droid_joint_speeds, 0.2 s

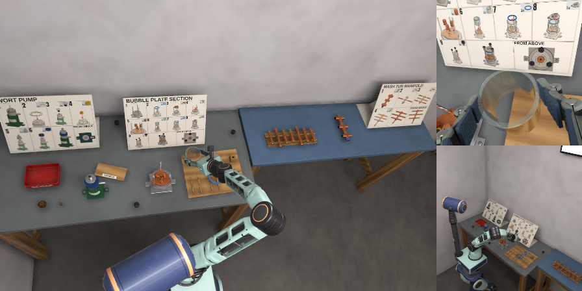R joints 85 41 64 127 38 6 83, 539 -118 178, 68 29 -68, 39 -92 -1, 79. Torso joints 354. Base. Camera -142 161 1598, 44 -25 -86, -20 -96 18

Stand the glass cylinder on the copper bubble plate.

[0.14, -0.54, 0.23, -0.01, 0.00, 0.79, 0.04, 0.46, 0.000, 0.000, 0.000, 0.00]
